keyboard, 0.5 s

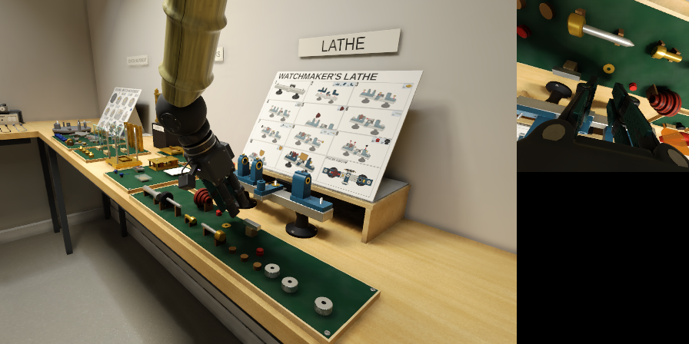R -51 251 601, 35 87 33, -69 0 73, 26. Base. Camera 305, 1 29 96, 100 -3 0

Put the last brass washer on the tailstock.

> f3 s3 l1
